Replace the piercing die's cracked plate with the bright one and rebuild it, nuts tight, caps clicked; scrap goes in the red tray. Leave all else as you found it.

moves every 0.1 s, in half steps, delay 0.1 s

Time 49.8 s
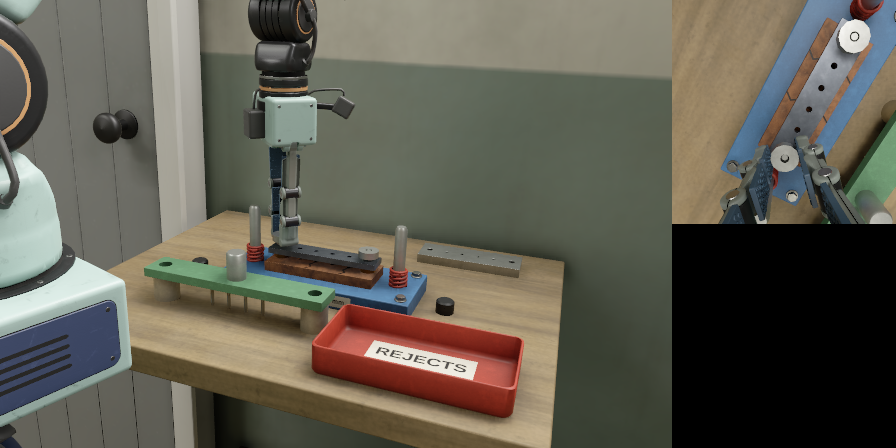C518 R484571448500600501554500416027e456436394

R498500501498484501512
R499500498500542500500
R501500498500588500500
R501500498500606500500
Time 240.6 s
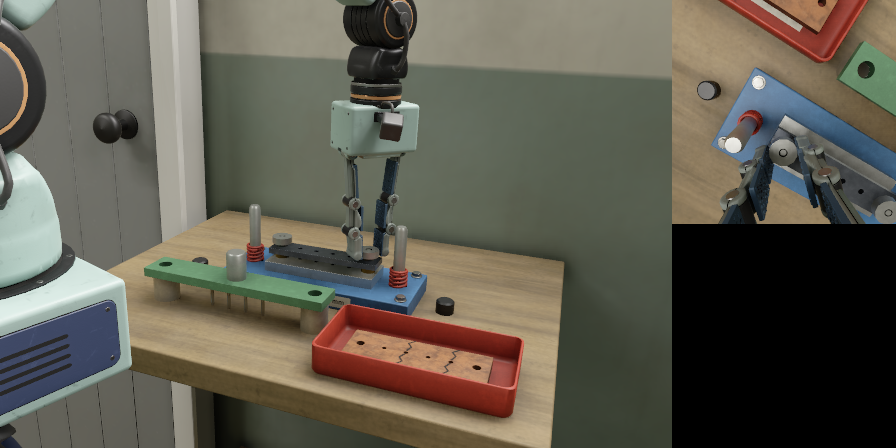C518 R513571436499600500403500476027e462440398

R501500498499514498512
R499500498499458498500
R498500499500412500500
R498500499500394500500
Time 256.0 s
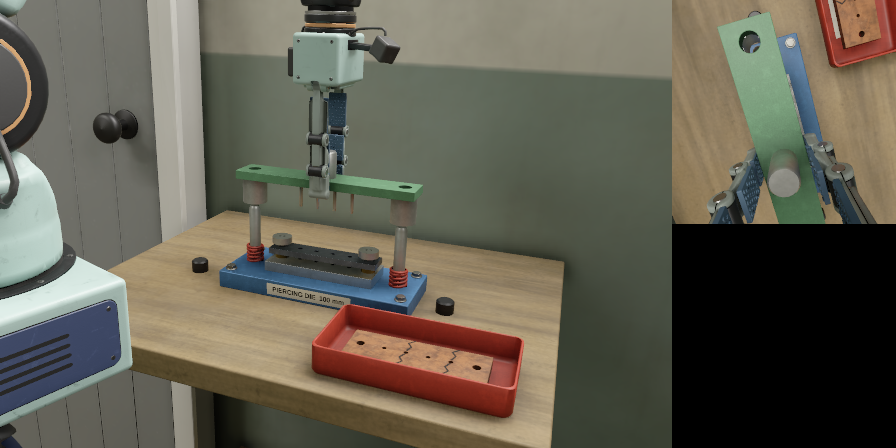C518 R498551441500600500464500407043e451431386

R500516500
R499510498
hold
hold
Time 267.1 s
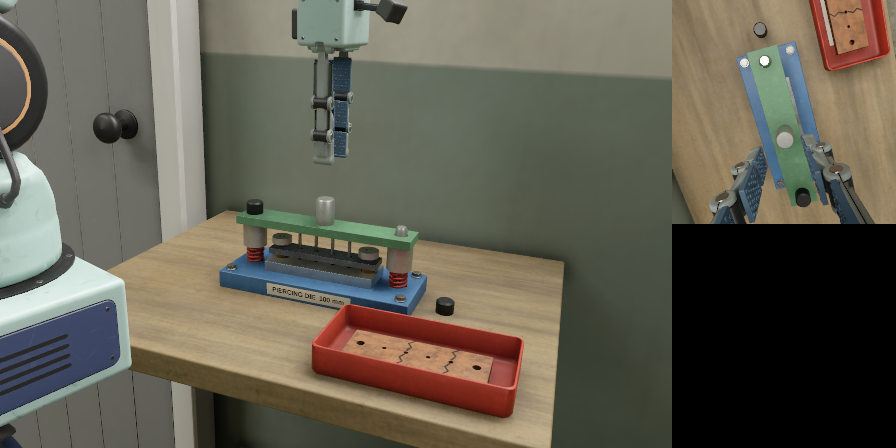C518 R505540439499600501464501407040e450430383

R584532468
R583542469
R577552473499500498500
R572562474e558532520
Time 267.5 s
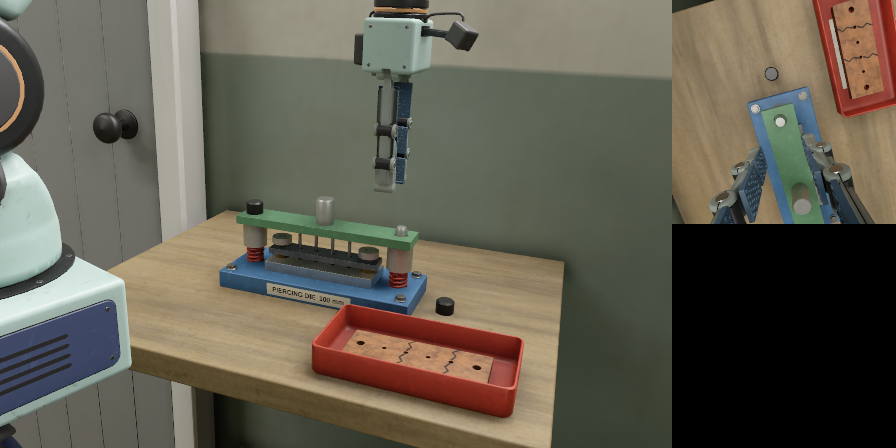C518 R523549432499600500464500407040e461435388

R564570477e560534518
R556576479
R543578483
R532574488
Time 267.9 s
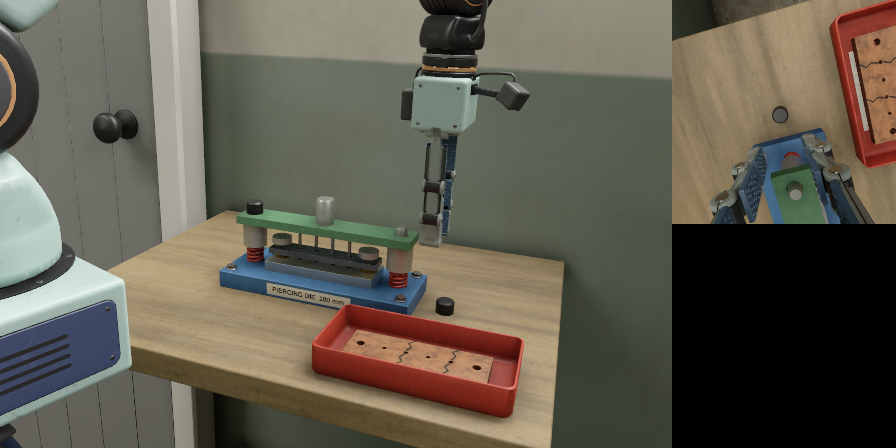C518 R535566427499600500464500407040e474444393

R520562492
R510546497
R504530499
hold
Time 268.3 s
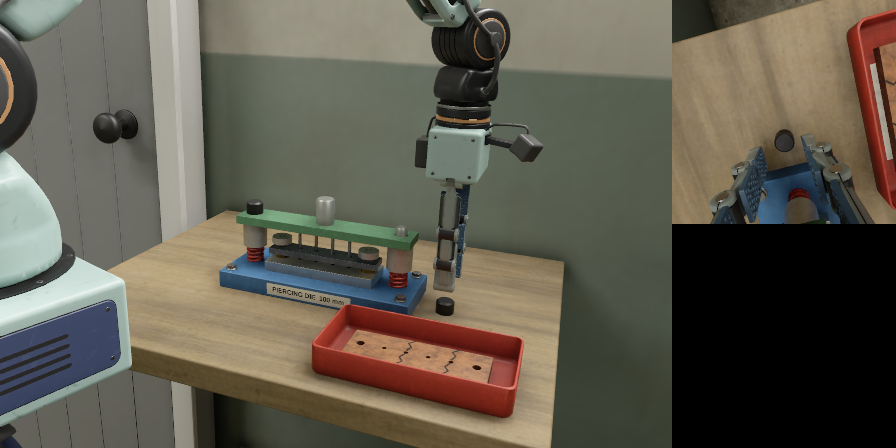C518 R538577426500600500464500407040e480449395

R500502500500500500500
hold
hold
R498516501
R498532499
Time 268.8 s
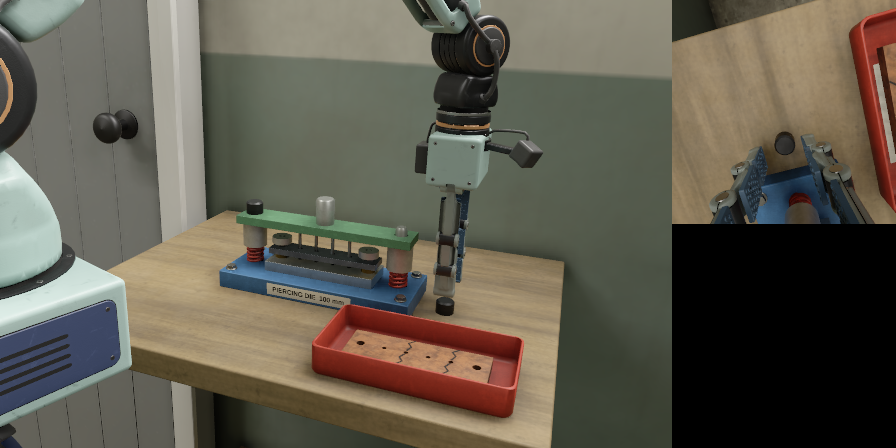C518 R539578426500600500464500407040e480450396

R500536500
R500526500
R500516500
R500508500
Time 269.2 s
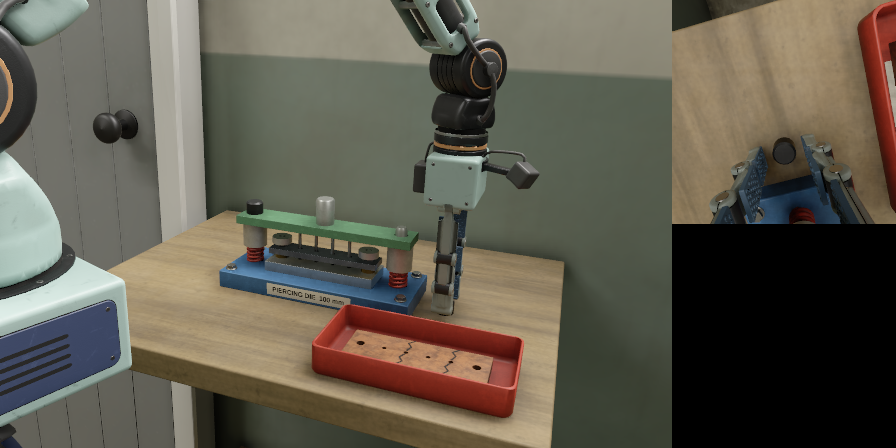C518 R538584426500600500464500407040e483453397

hold
hold
R500500500500500500460
hold
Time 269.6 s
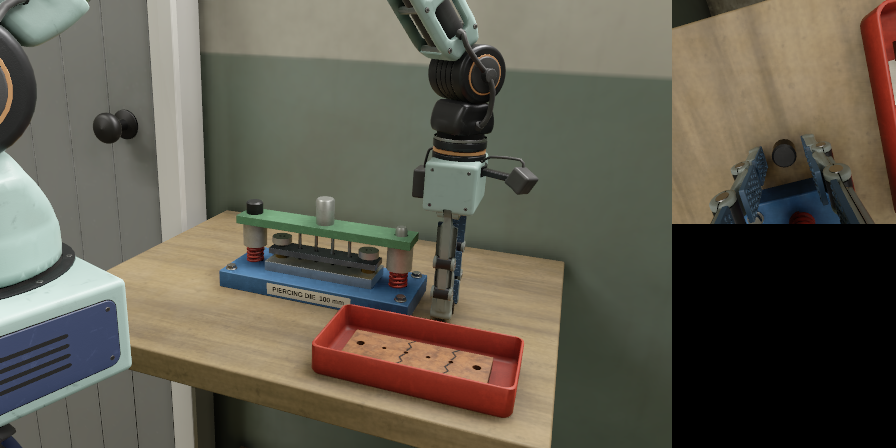C518 R538585426500600500464500407040e483453397

hold
hold
hold
hold
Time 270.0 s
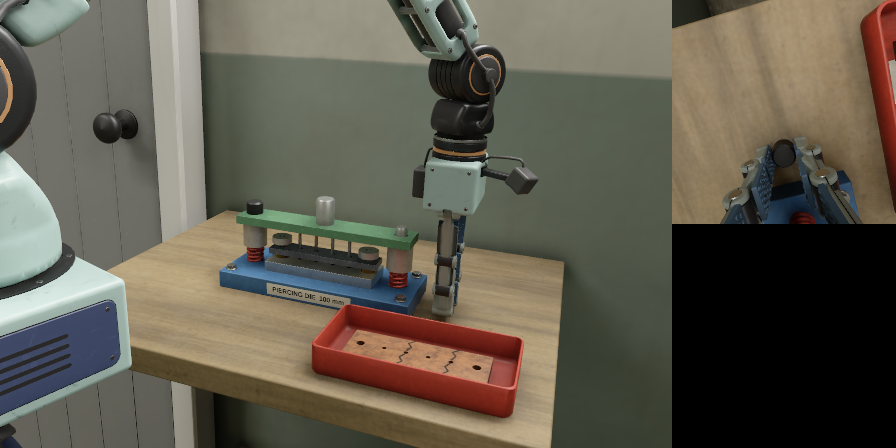C518 R538585426500600500464500407023e483453397

hold
hold
R500486500
R500470500
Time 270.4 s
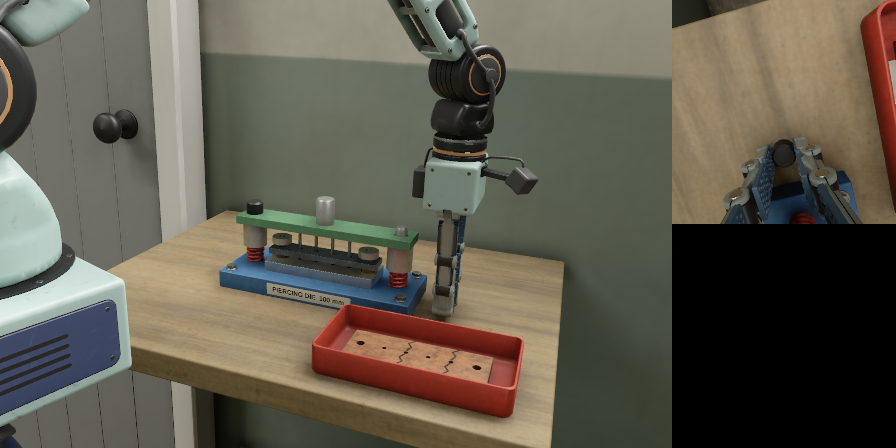C518 R538585426500600500464500407023e482452397

R496452501
R494442502
R489430503
R481420508
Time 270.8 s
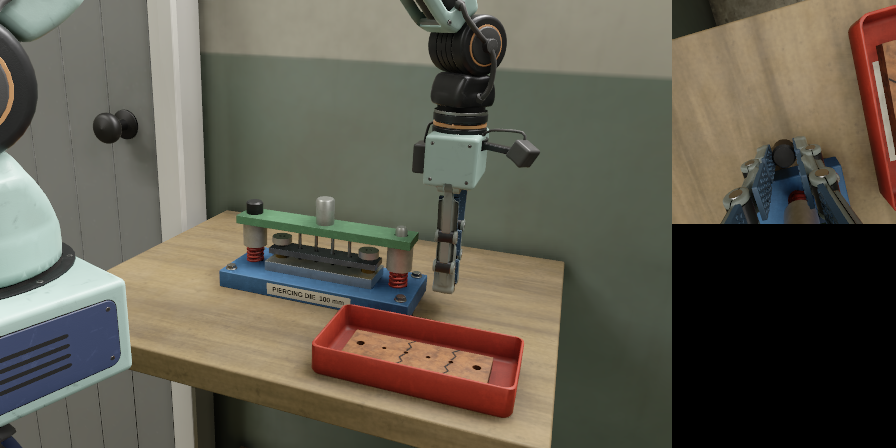C518 R537573427500600500464501407023e476446394

R472418511
R464426513
R457444515
R453468518
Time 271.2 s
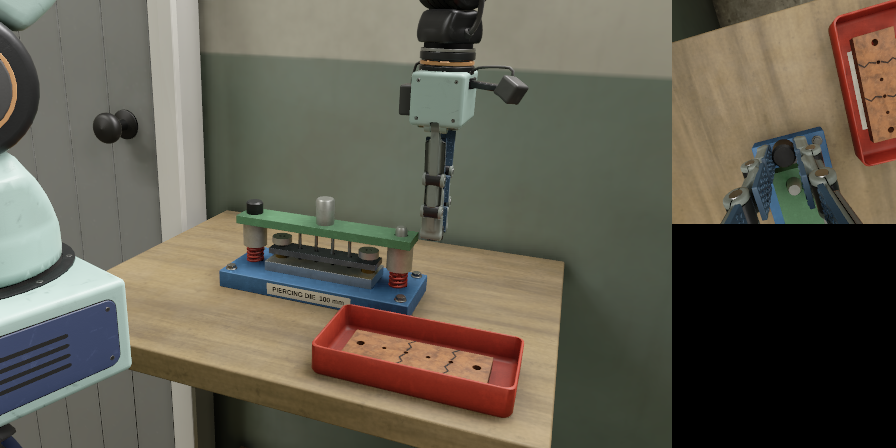C518 R531556429500600501464501407023e466438390

R461496516
R476514511
R489516505
R496506501
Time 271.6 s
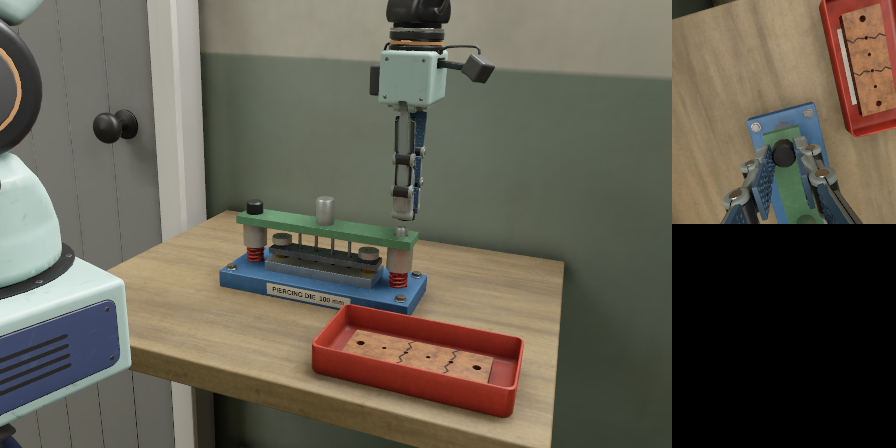C518 R523556432500600500464500407023e463437390

hold
hold
R500506500
R500510500
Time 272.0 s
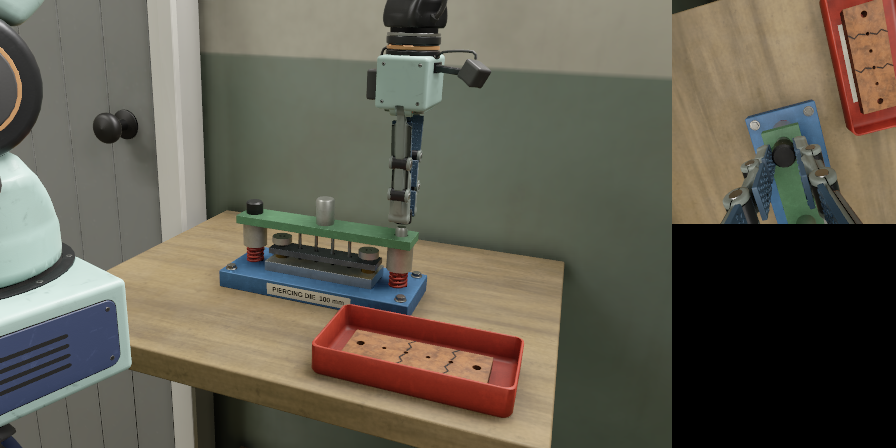C518 R523556432500600500464500407023e463437390

R500516500
R500522500
R500524500
R500522500
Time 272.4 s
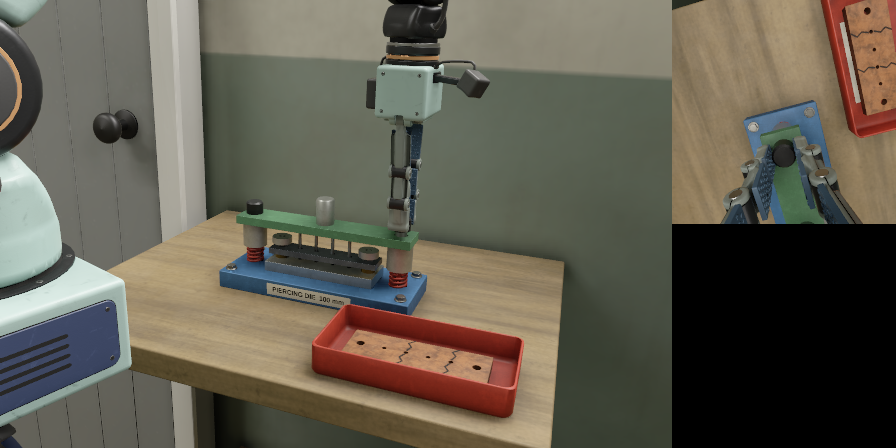C518 R523560432500600500464500407023e465438392

R500524500
R501530502
R500532500
hold
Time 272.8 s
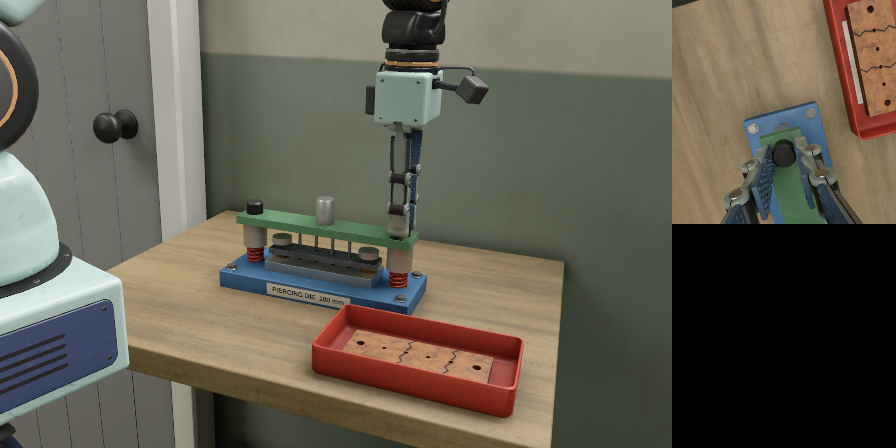C518 R523561432500600501464501407024e465439392

hold
hold
R501510502
R501498502
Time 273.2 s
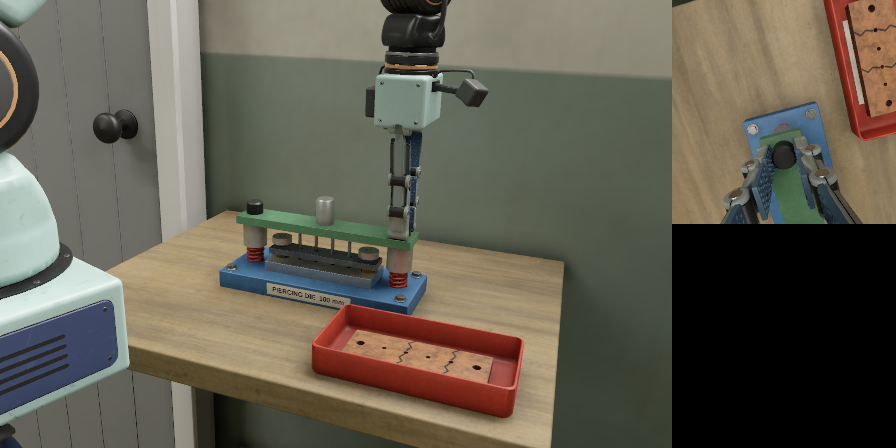C518 R523561432500600501464501407023e465439392

R500496500
hold
hold
R501496502500500500517
hold
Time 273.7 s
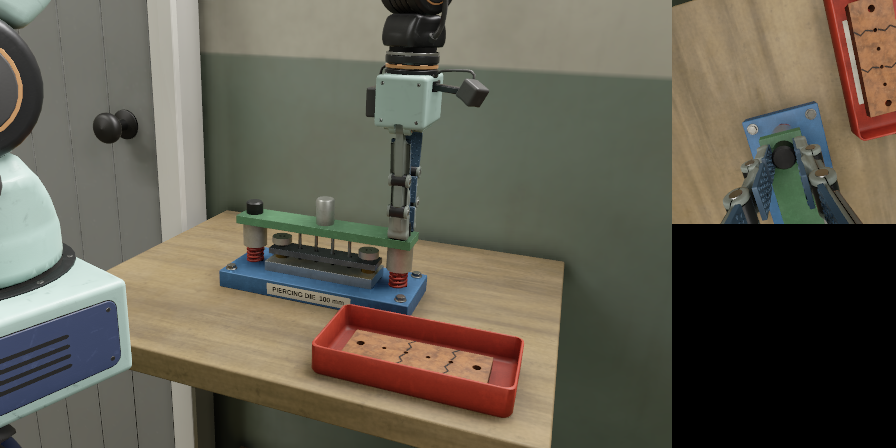C518 R523561432500600500464500407023e465438392

hold
R499500498498500501500
R499500498
hold
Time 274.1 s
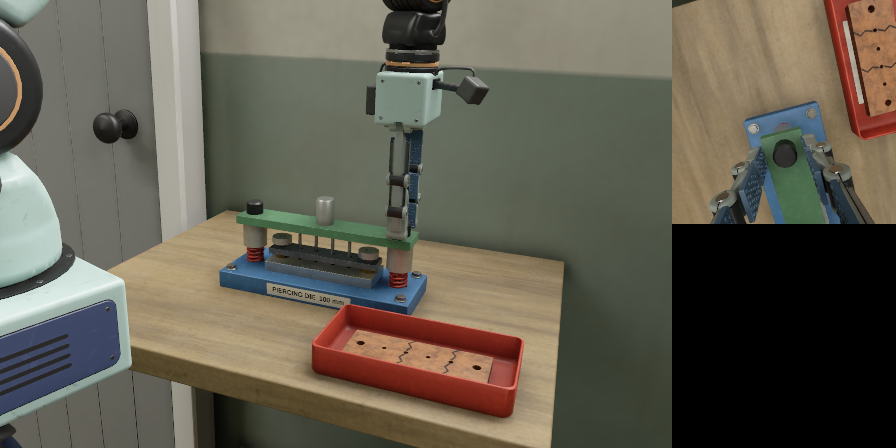C518 R523561432500600500464500407040e465438392

R500492500
R500478500
R495460491500500500540
R491448476500500500540
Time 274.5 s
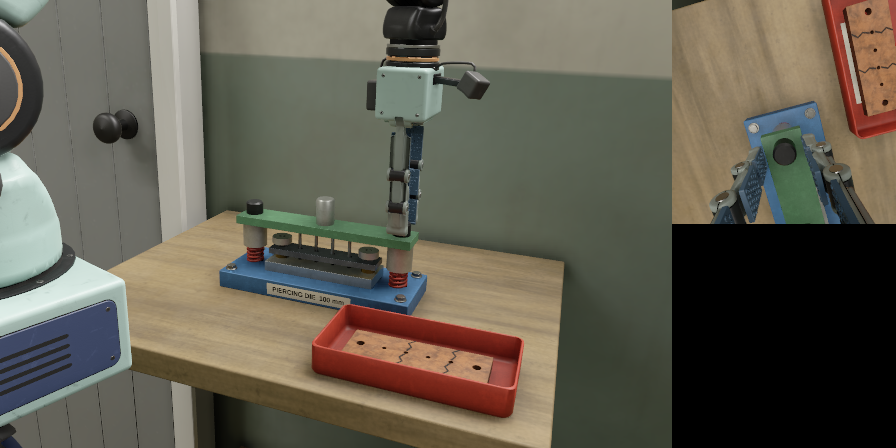C518 R523557432500600500464500407040e463437390

R483438459500500500540
R480432448500500500540
R478432440500500500540
R479440444499500502529
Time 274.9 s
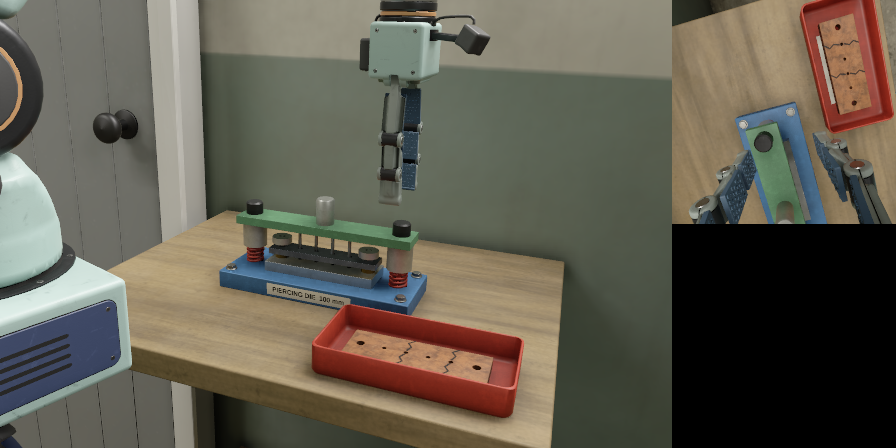C518 R519543422501600501464501407078e453429378

R482452453
R485468465498500501500
R491482478
R497494490
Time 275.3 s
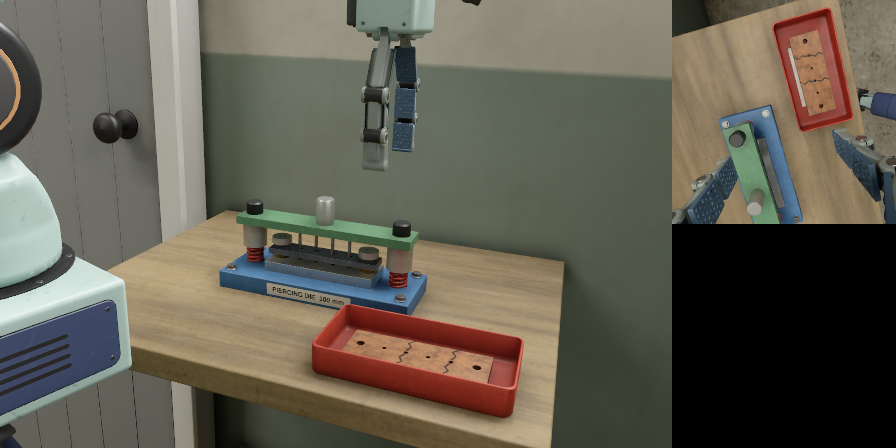C518 R515534413501600500464501407100e447427371

R499500498
hold
R500500500
hold
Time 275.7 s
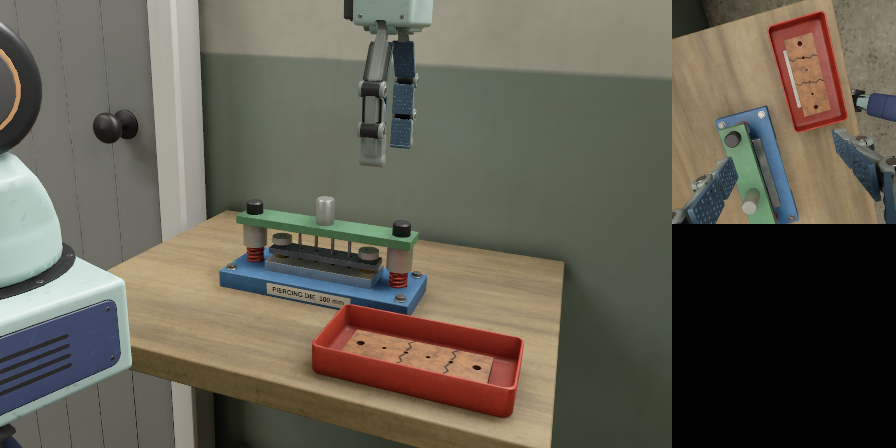C518 R515533412500600500464500407100e447427371

hold
hold
hold
hold
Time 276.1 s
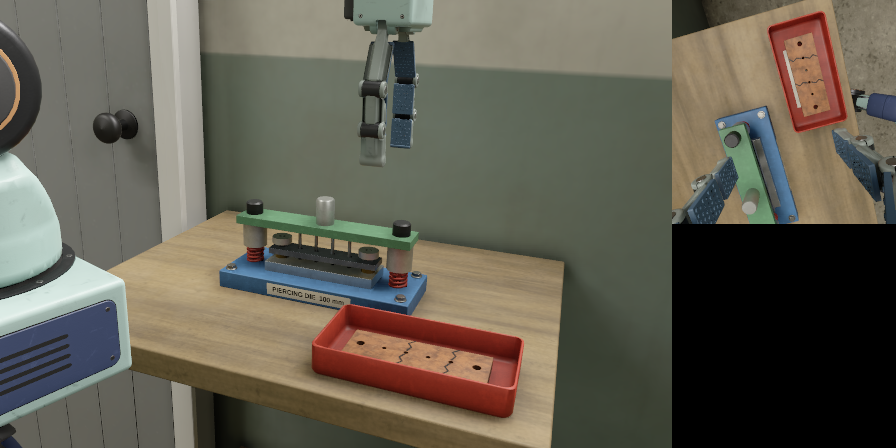C518 R515533412500600500464500407100e447427371

hold
hold
hold
hold
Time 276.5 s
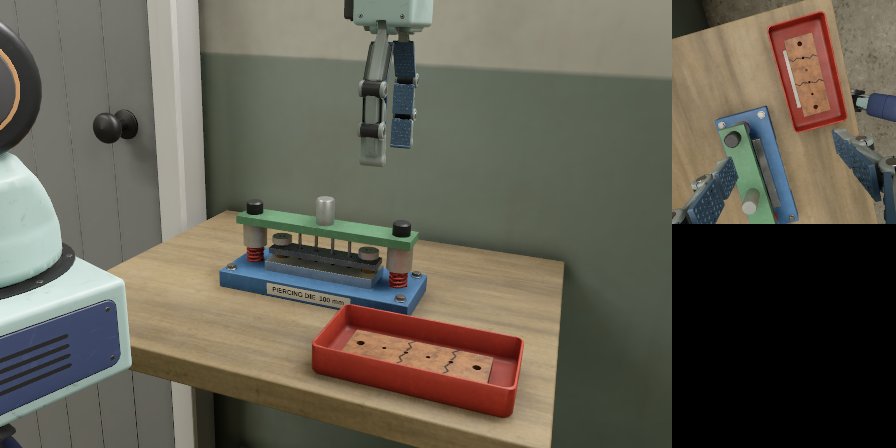C518 R515533412500600500464500407100e447427371

done
